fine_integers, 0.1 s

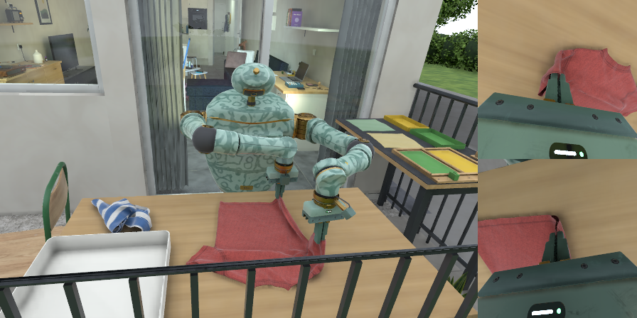R 355 110 845, -7 -1 -100, -15 99 0, 3. L 649 179 880, 9 1 -100, 22 -97 1, 3. Base. Camera 1322 -114 1461, -90 6 -43, 4 100 4
35524,11005,84490,2235,-30609,86,252,64891,17940,88044,31137,3556,1377,267,0,0,0

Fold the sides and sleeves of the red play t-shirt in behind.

34862,12238,84667,1102,-30586,7,88,64825,15341,89193,31531,2023,1913,507,2,2,1
